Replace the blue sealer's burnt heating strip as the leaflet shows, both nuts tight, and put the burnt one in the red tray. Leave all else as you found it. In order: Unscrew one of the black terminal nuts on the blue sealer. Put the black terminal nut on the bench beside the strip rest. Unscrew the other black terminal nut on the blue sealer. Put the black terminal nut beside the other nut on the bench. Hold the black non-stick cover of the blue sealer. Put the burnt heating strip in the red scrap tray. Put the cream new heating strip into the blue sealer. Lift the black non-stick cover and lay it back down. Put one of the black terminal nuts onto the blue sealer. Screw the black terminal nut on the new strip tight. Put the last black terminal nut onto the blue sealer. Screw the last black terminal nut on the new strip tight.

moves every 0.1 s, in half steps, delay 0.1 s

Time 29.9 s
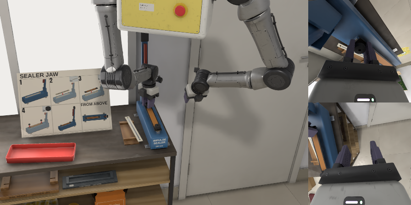C529 R554699628485581557597500525053e625632560 L502716639500600500571500430027e471644569

hold
L500500500500518500500
L500500500500562500500
L500500500500600500500e430506539
L500500500500618500500
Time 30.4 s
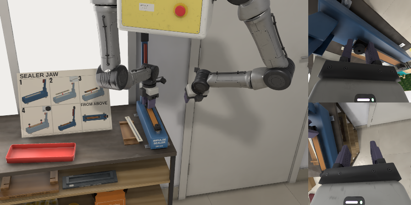C529 R554699628485581557597500525053e625632560 L503716640500600500549500413036e467645571

L499500502500620500500
L500500500500620500500e427496559
L500500500500620500500
L498500499500620500500
L500500500498620499500e446486570
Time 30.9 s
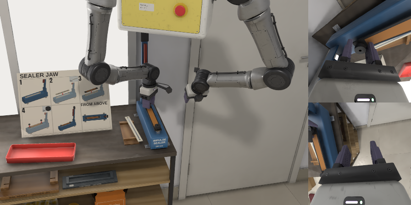C529 R554699628485581557597500525053e625632560 L502716640499600500446500416036e448645585

L500500500498618499500
L499500502500618500500
L501500498498620499500
L500498500498620499500
L500498503500618500500e478474572
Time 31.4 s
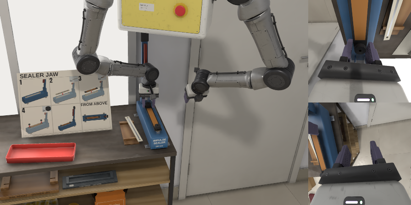C529 R554699628485581557597500525053e625632560 L502716639500600500400500508036e436640602

L499500502500618500500
L500500500500620500500
L500500500500620500500
L502498501500620500500
L500500500499618502500
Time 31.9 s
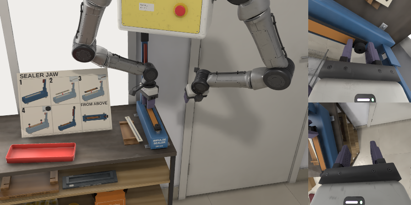C529 R554699628485581557597500525053e625632560 L502716639500600500460500592036e432634618

L500500500499618502500
L500500500500602500500
L499498502500558500500
hold
hold
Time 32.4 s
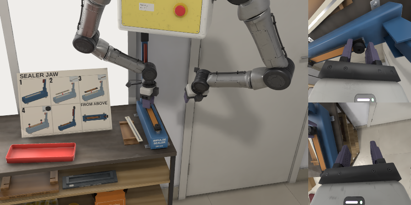C529 R554699628485581557597500525053e625632560 L502716640500600500537500593036e433628630

hold
L500500500498500499480
hold
L500500500500500500500
hold
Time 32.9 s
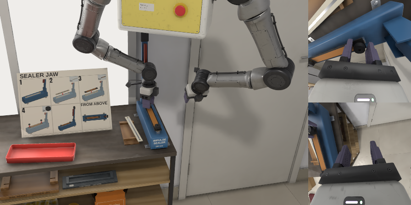C529 R554699628485581557597500525053e625632560 L502716640500600500537500593036e433628630

hold
hold
L502500501500482500500
L502500501500438500500e498512477
L502500501500398500500
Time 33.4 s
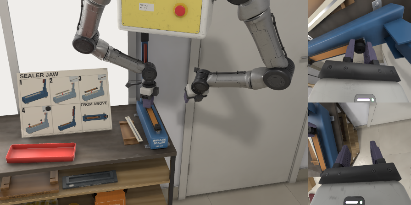C529 R554699628485581557597500525053e625632560 L502716639500600500528500596027e433628630

L502500501500382500500
L502500501500380500500
L502500501500380500500
L503500500500380500500e507526444
L503500500500382500500
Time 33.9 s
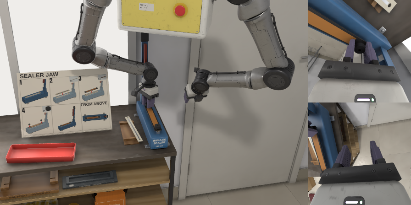C529 R554699628485581557597500525053e625632560 L502716639500600500430500572027e432635616

L503500500500382500500
L503500500500380500500
L503500500500380500500
L503500500500380500500e533520434
L503500500500380500500
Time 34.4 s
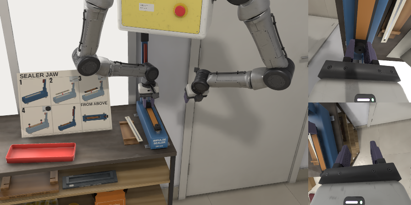C529 R554699628485581557597500525053e625632560 L502716639500600500404500473027e437641600

L504500501500380500500
L504500501500382500500e553514435
L504500501500382500500
L504500501500380500500
L504500501500380500500e571504444
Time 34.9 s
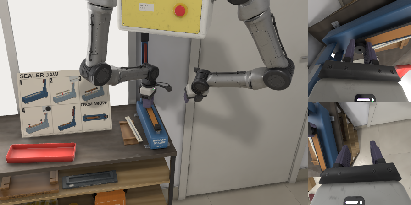C529 R554699628485581557597500525053e625632560 L502716639500600500478500402027e449645583

L504500501500380500500
L504500501500380500500
L504500501500398500500e572492466
L504502501500444500500
L504502501500482500500
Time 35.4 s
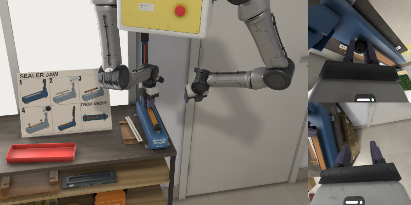C529 R554699628485581557597500525053e625632560 L502716639500600500570500428027e468644570

hold
hold
L500500500500500500500
hold
hold
hold
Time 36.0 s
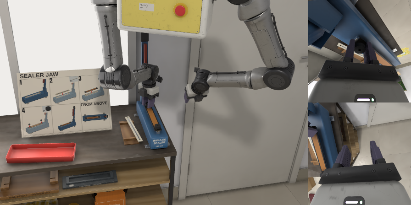C529 R554699628485581557597500525053e625632560 L502716639499600500572500431027e470644569

L500500500500502500510
L500500500500502500509
hold
hold
hold
hold
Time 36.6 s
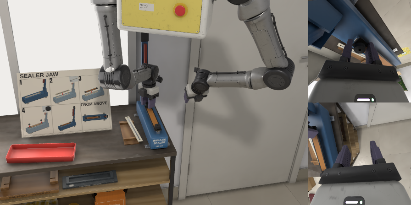C529 R554699628485581557597500525053e625632560 L502716639499600500572500430035e470644569

L502500501500512500500
L503500503498554499500
L503500503498596499500e434506537
L500500500501616498500
L498502499501620498500e420500554
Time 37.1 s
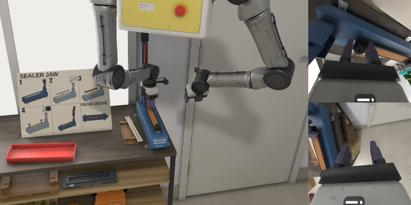C529 R554699628485581557597500525053e625632560 L503716640500600500533500406036e463645573

L501502498500620500500
L499500502500620500500
L500500500498620499500e439490566
L498500499498618499500
L499500502500618500500
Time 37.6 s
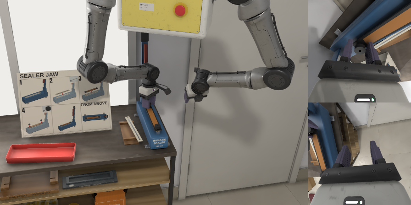C529 R554699628485581557597500525053e625632560 L503716639500600500432500427036e445644587

L500500500500620500500e459482572
L500500500500620500500
L499498502500618500500
L502498501498618499500
L500500500497620500500
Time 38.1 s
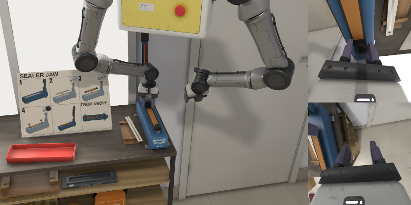C529 R554699628485581557597500525053e625632560 L502716639500600501403500524036e435639605

L499500502500620500500
L500500500500618500500e493472566
L501500498500618500500
L500500503500620500500
L500500500500620500500
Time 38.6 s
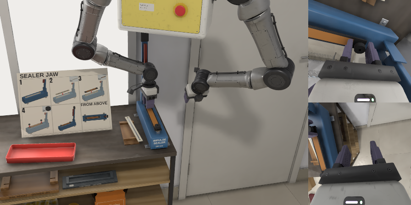C529 R554699628485581557597500525053e625632560 L502716640500600500476500597036e432632621

L500500500500608500500
L500500500499566502500
L500500500499524502500
hold
hold
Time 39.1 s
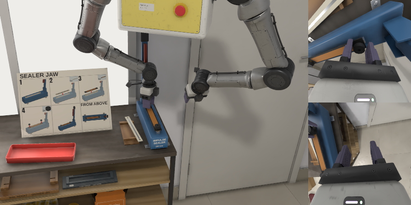C529 R554699628485581557597500525053e625632560 L502716640500600500537500593036e433628631

L500500500500500500480
hold
L500500500
hold
hold
hold
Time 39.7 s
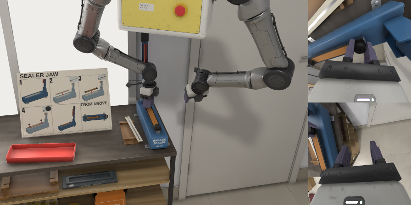C529 R554699628485581557597500525053e625632560 L502716639500600500537500593027e433628631

L500500503501488498500
L502498501501448498500
L502498501500406500500
L502498501500384500500e496524451
L502500501500380500500
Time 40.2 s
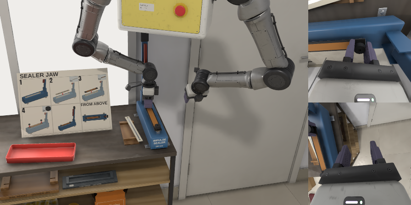C529 R554699628485581557597500525053e625632560 L502716639500600500492500600026e432630626

L502500501500380500500
L502500501500380500500
L502500501500380500500
L503500500500380500500
L503500500500380500500e518522440
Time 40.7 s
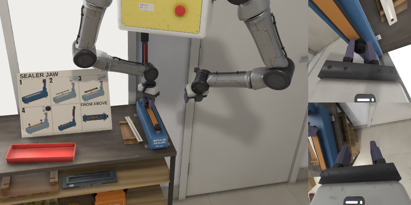C529 R554699628485581557597500525053e625632560 L502716640500600500408500540026e433637611

L503500500500380500500
L503500500500382500500
L503500500500382500500
L503500500500380500500
L503500500500380500500e550514435
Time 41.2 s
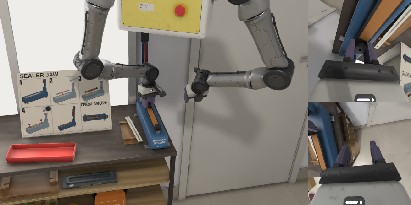C529 R554699628485581557597500525053e625632560 L502716640500600500421500439026e440642594

L504500501500380500500
L504500501500382500500
L504500501500380500500e568506442
L504500501500380500500
L504500501500380500500
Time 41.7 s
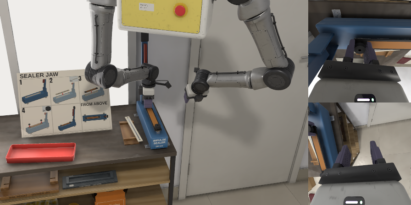C529 R554699628485581557597500525053e625632560 L502716639500600500517500402026e455645577

L504500501500392500500e576492461
L504500501500434500500
L504500501500476500500
hold
hold
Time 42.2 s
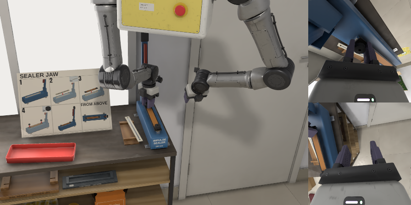C529 R554699628485581557597500525053e625632560 L502716639500600500572500430026e469644569

L503500503501502498510
hold
L503500503500500500500
hold
hold
hold
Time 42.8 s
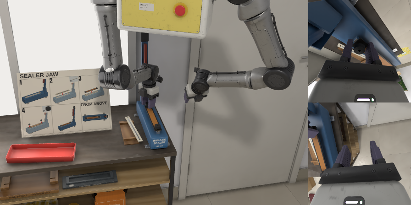C529 R554699628485581557597500525053e625632560 L502716640500600500572500430036e470644569

L500500500500512500500
L502500501500554500500
L502500501500596500500e433508535
L499500502500616500500
L497498500500620500500e420500554
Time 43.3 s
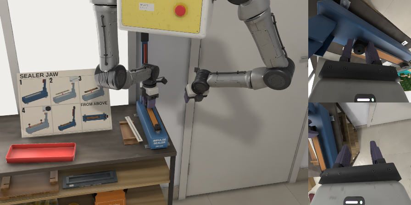C529 R554699628485581557597500525053e625632560 L503716640500600500543500410036e463645573

L501498498498620499500
L500500500498620499500
L500500500498620499500e439490569
L500500500500618500500
L499500502500618500500
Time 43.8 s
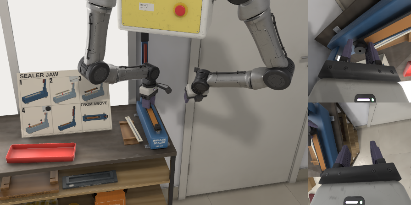C529 R554699628485581557597500525053e625632560 L503716639500600500440500420036e445644588

L500500500498620499500
L500498500498620499500e464478573
L499498502500618500500
L499498502500618500500
L501500498498620499500
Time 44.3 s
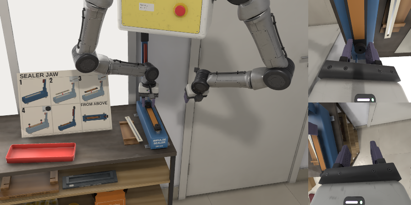C529 R554699628485581557597500525053e625632560 L502716640500600501401500514036e435639605

L502500501498620499500
L500500503500620500500
L500498500500620500500e497470564
L498498499500618500500
L500498500500618500500
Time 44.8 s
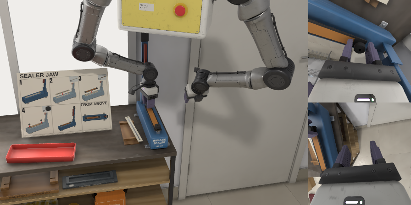C529 R554699628486581557597500525053e625632560 L502716639500600500466500594036e432632621

L500500500500608500500
L500500500500568500500
hold
hold
hold
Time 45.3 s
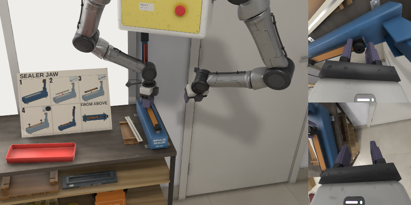C529 R554699628485581557597500525053e625632560 L502716640500600500537500593036e432627631

L502500501500500500479
hold
hold
hold
hold
hold
